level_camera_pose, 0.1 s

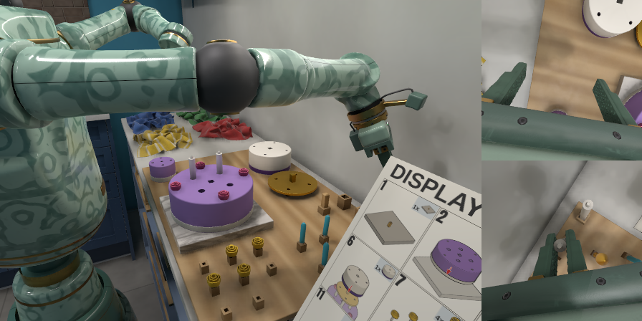R 299 279 551, 45 88 -17, -36 0 -93, 13. L -109 240 925, 31 94 14, 40 0 -92, 91. Base. Camera 431, 0 40 91, 100 1 0
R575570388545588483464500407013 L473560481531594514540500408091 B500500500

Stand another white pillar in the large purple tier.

R566564388545588483463500407001
